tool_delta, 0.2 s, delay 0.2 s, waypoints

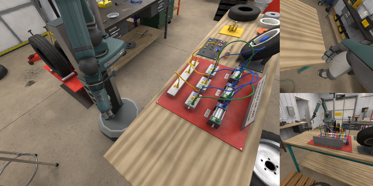R -187 523 314, 3 99 11, 17 10 -98, 30, tips 15 24 124, 24 69 125, 7 69 125. Base. Camera 1570, -7 78 62, 100 8 0

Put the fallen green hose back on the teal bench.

R464475497506496501499t500500500i499500500m500500500 B500500501
